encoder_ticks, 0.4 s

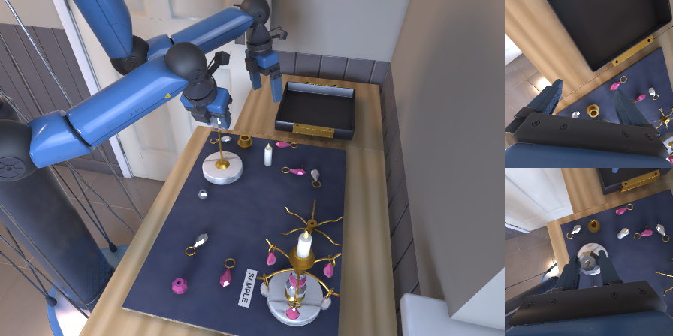R joints -51 16 91 17 -86 143, 361 242 183, 0 47 -88, 100 1 0, 36. L joints 41 6 102 5 -100 -165, 409 474 141, 16 3 -99, 80 -58 12, 94. Torso joints 833. Base. Camera 666 -337 668, -25 66 -71, 94 35 0
1463,2235,3087,2244,1074,3674,36,2510,2111,3212,2103,914,169,94,833,0,0,2048

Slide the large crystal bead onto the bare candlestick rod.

1463,2224,3012,2248,1156,3647,0,2511,2111,3212,2104,914,169,94,833,0,0,2048
